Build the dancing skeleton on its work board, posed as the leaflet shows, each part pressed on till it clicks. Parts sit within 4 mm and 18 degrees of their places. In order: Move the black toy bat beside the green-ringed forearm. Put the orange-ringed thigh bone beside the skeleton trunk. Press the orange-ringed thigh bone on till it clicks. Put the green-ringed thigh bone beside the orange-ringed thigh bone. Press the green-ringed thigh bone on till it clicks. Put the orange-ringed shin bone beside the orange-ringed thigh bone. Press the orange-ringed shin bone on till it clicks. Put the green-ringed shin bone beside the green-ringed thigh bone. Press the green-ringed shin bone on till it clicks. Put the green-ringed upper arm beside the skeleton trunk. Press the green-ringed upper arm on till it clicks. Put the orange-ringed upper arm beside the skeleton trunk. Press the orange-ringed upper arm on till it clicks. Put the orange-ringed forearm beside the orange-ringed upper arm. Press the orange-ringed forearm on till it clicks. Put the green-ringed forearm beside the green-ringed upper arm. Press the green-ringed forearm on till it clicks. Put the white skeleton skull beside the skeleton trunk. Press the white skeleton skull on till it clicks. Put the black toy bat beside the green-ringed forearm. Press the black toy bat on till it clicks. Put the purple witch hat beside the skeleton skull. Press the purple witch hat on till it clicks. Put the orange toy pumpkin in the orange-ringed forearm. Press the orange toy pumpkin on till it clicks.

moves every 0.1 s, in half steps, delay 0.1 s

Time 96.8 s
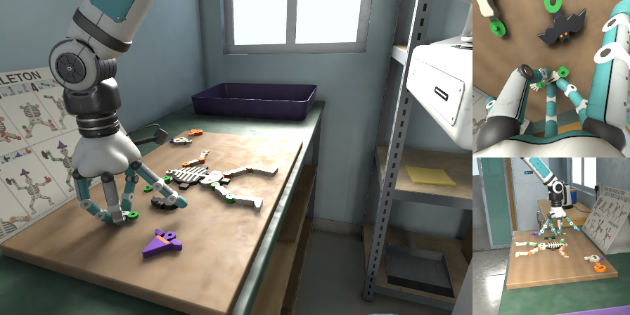C523 R445572361501600500473500404017t500484646i609465633m510514647r490513647l389464631e518437359

Rt500504500m497496500r503496500
Rt500501500m497496500r502497500
Rt500502498m499498498r502497498l499500499
Rt500503497i501500499m499498497r502497497l501500501
Rt500506498i499500501m498497498r502496498l502501502
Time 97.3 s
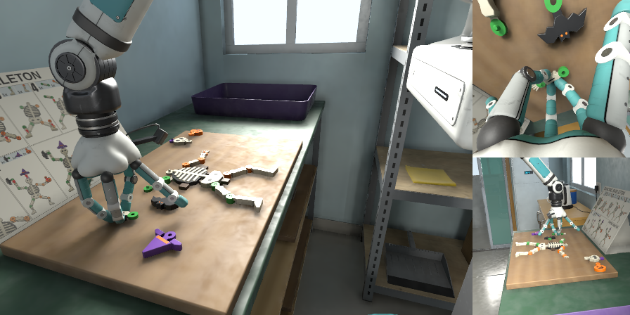C523 R445572361500600500473500404012t500485647i610464632m508511647r492511647l389464631e518437359

R502492499i498501501l503501502
R502484499t500505499i499500501l503501502
R502478501
R503474503i496501503r502496497l505502504
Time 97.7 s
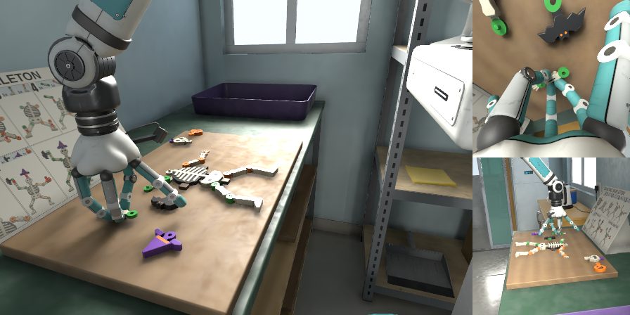C523 R445570361500600500473500404012t500486647i608465634m508511647r492511648l393465634e519436359

R504474514i498501501
R501476529500498500500
R500480556500496500500i498501501m499497498r502496498
R498484579500494500500i497501502l501500501
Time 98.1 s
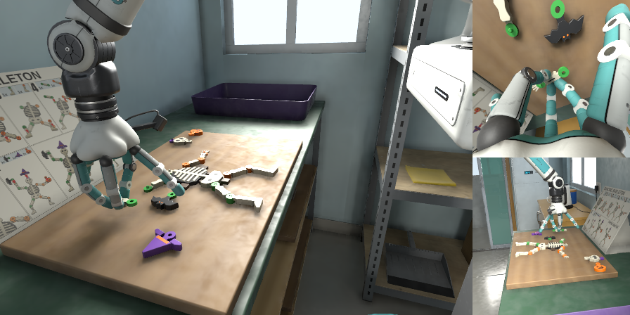C523 R444565365500600500474500404012t500486647i605466635m508511647r492511647l397467638e520433362

R498498589500494500500
R499512585500494500500
R500520564t500505497l499500499
R500518539501498502500
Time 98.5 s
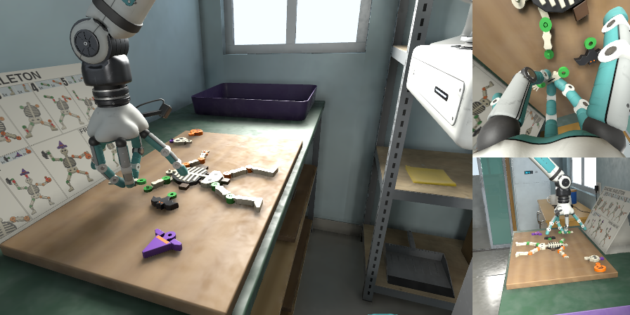C523 R444566383501600500478500402012t500486647i602467637m508511647r492511647l398467638e519437371

R503510518
Rl501500500
hold
hold
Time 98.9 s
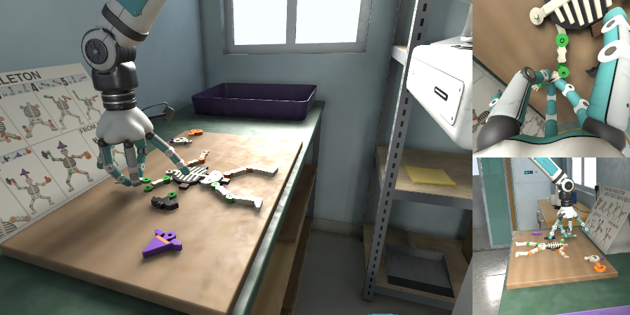C523 R444568387500600500478500402012t500486647i602467638m508511647r492511647l398467638e519437372

R501502502500498500500
R501506504
R501508504
R501508502
R502506499
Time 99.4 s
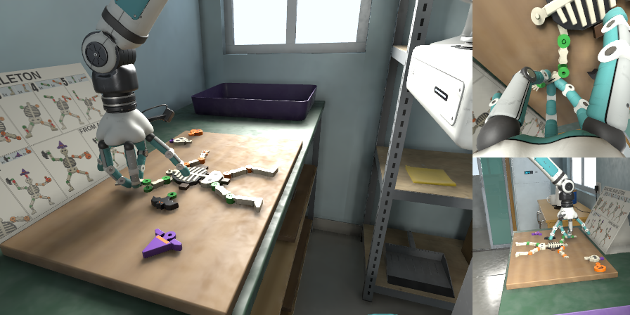C523 R443569387500600500479500402012t500486647i602467638m508511647r492511647l399467638e518439372

R502506499
R502506501m500496499r501496499
R502504501
hold
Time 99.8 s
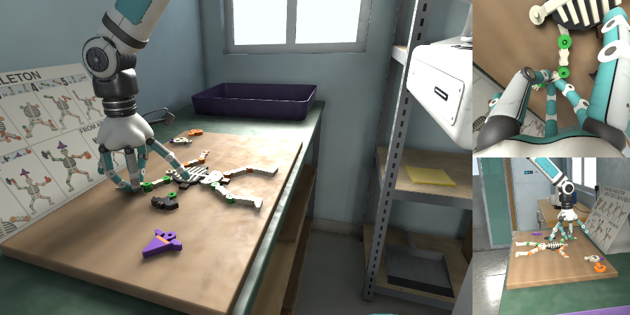C523 R443571387500600500479500402012t500486647i602467638m508511647r492511647l399467638e518440372

hold
Rt500504498m499498499
Rt500501499m500499499r500499499
Rt500499500m500501500r500501500
Rm501501500r499501500
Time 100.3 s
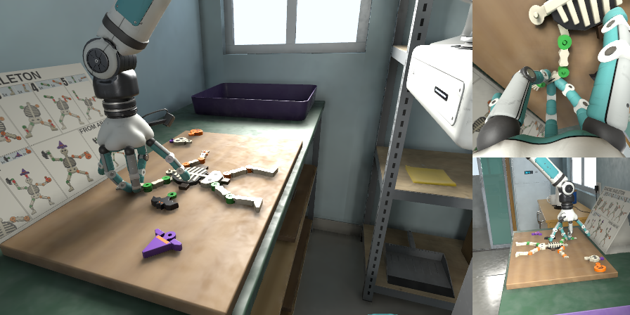C523 R443571387500600500479500402012t500486647i602467638m509511647r492511648l399467638e518440372

Rt500499500r499501500
Rm501501500r499501500
Rt500497500m502503500r498503500
Rt500496500m503503500r497503500
Rt500498500i503499498m502502500r497503500l496499498
Ri507498495l493498495
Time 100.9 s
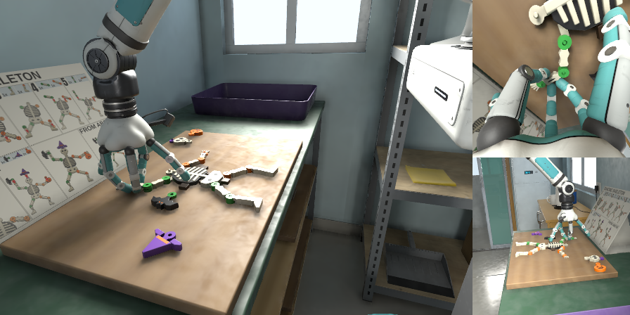C523 R443571387500600500479500402019t500482647i602467638m510514647r490514648l399467638e518440372

R502496501i508497494r500500499l492497494
R502484501i507498494l494498494
R505472497m499500500l495498496
R524476479i503499497
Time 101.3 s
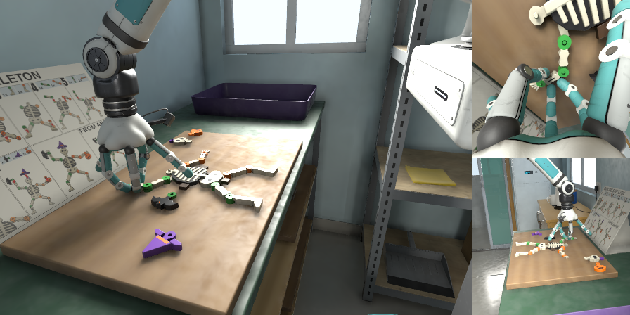C523 R443570387500600500479500402021t500482647i610464632m511515647r489515647l390464631e518439372

R538490463l496499496
R528502472
R513510493
R504514501
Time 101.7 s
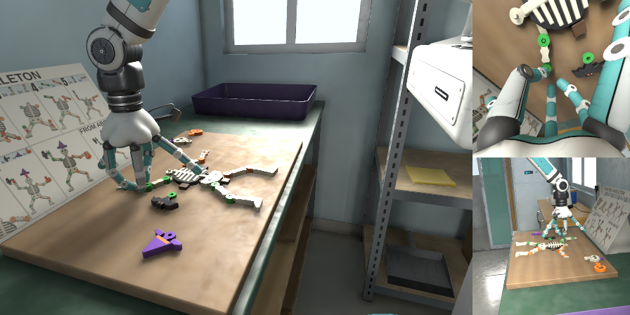C523 R448568381500600500479500402021t500482647i612464629m511515647r490515647l389464631e521434369

R502514501l498499498
R502520499
R502524499t500497501l497499497
R501522498
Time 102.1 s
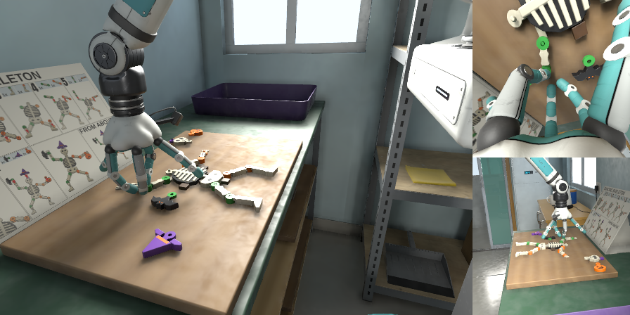C523 R449569382500600501479501402019t500485645i612464629m511515647r490515647l389464631e520435369

Rt500494503
Rt500493504
Rt500493505
R501518498t500492505
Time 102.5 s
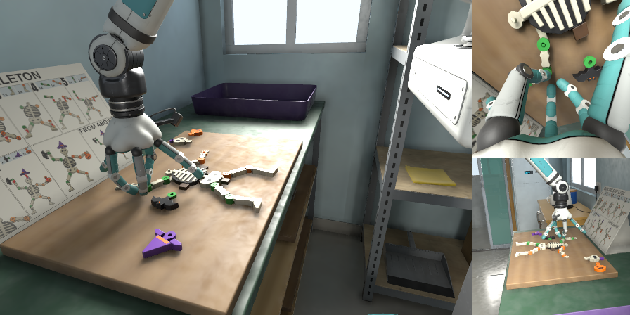C523 R449570382500600501479501402018t500485644i612464629m511515647r490515647l389464631e520436369

R501506498t500492506
R501494498t500491506
R502484499t500491505
R503476503t500492503m501501499r499501500
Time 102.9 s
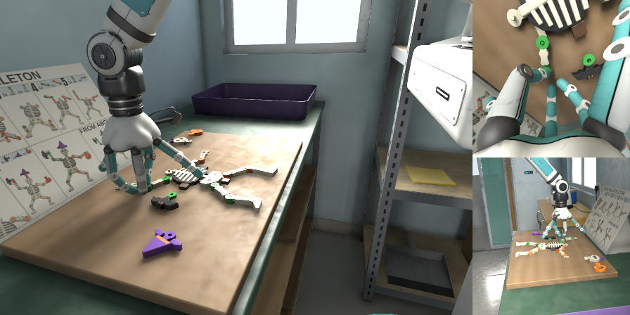C523 R448569381500600501479501402022t500480648i612464629m511515647r490515647l389464631e521434369

R505474519498502501500t500495500m503504500r497504500
R508478539498506501500t500497498m505507500r495507500
R509478576500512500500t500495497m507509500r494509500
R510476609500516500500t500493498m507509500r493509500
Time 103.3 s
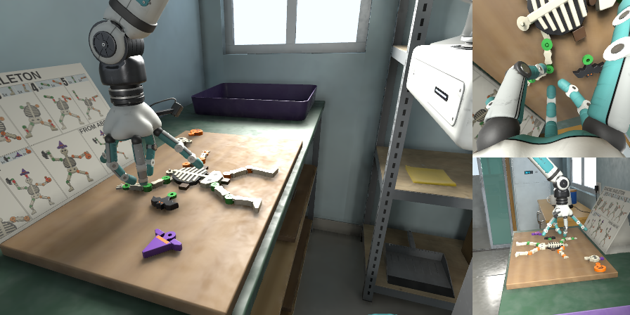C523 R449565386500600500477500403031t500474649i612464629m513518647r487518646l389464631e522432371

R511480623500518500500t500492499m506508500r494508500
R513486623500520500500
R511492621500520500500
R511496621500518500500
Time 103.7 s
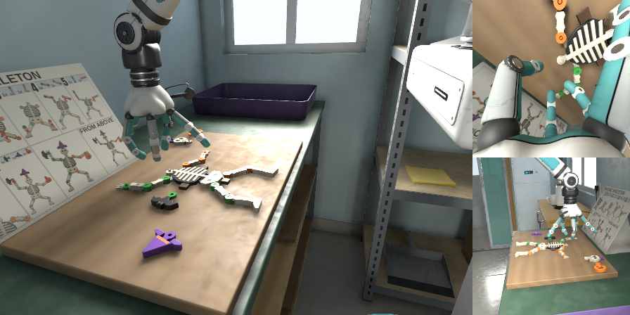C523 R451561411500600500464500407052t500466647i612464629m520527646r480527646l389464631e525433383

R511500623502518499500r499501500
R511504623502520501500
R513510621501520502500
R513514614500518500500
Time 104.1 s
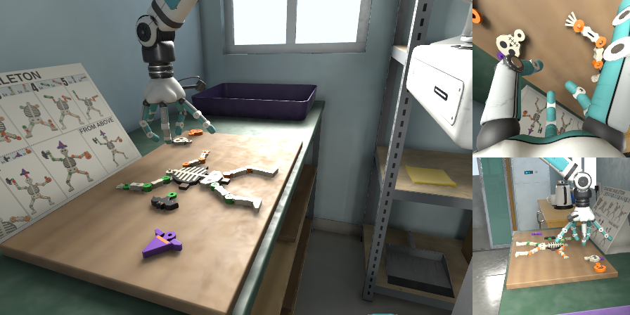C523 R453561438500600500451500413055t500465647i612464629m521528647r479529646l389464631e526441396

R508516587502514499500
R505512552502508501500
R504506522
hold
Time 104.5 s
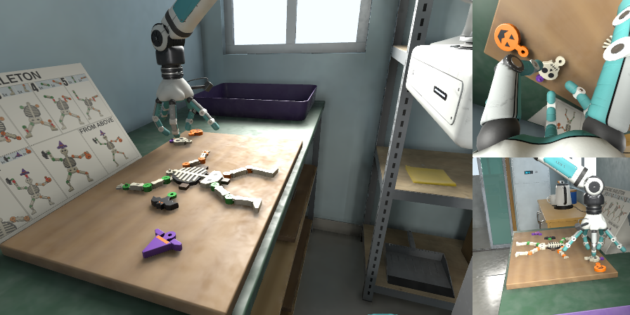C523 R455564457500600499442500419055t500465647i612464629m521528647r479529646l389464630e527451405

hold
hold
hold
hold
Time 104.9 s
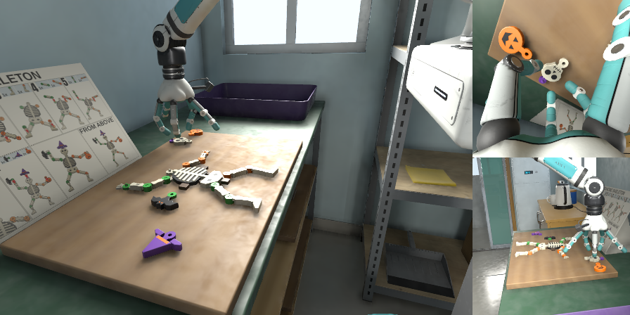C523 R455565458500600500442500419055t500465647i612464629m521528647r479529646l389464630e527452406

R501498498
hold
R501498498
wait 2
R500512500500502500500t500502500m499499500r501499500l499499499
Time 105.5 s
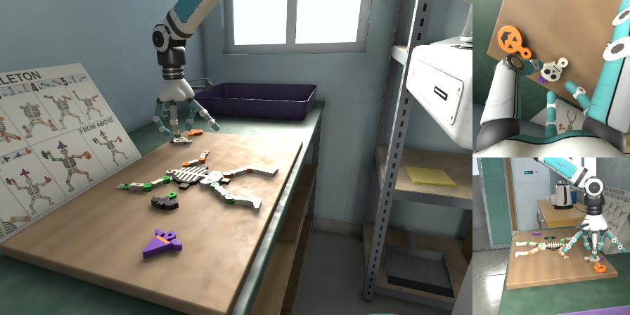C523 R455565458500600500442500419055t500465647i612464629m521528647r479529646l389464630e527451406

R498526501t500502499
R498528501t500504498i496501503m498497499r502498499l501500501
R500520500t500501500i501500500m499499500r501498500l499500499
R502512499t500502499i499500501m499498499l500501500
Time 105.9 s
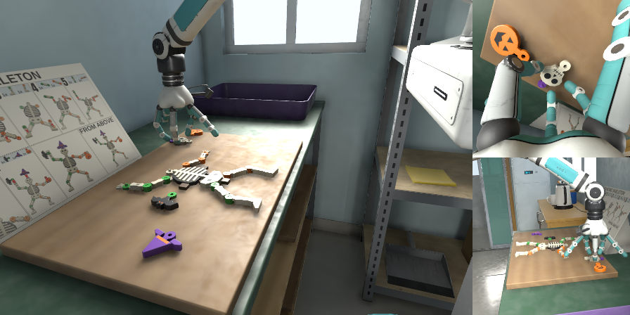C523 R454570458500600500441500419050t500468646i611464631m519527646r480528646l388463630e526455406

R502506499t500499501i502499498m500500501r500500501l499500499
Rt500502501m498497501r502498501
R502500499t500503501r503496500l497499497
Rt500504500m497496500
